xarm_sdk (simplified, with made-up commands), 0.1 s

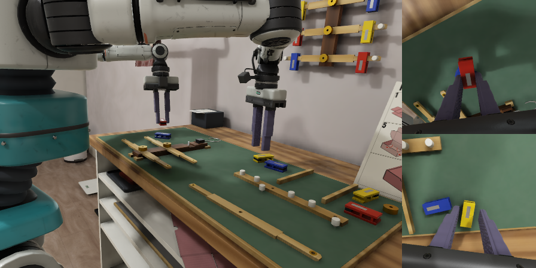R 556 -305 65, 0 0 -100, 46 89 0, 38. L 547 107 76, -13 -21 -97, 86 -52 0, 24. Base. Camera -180 -663 279, 76 61 -23, 63 -78 4
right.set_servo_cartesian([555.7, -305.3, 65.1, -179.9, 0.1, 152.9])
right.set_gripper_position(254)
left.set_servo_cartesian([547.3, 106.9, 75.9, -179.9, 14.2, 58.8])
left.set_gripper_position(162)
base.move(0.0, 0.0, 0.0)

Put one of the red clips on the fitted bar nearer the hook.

right.set_servo_cartesian([555.5, -305.4, 64.9, -179.9, 0.1, 152.9])
left.set_servo_cartesian([520.4, 112.2, 74.8, -179.9, 14.2, 41.3])
left.set_gripper_position(119)
base.move(0.2, 0.1, 0.0)
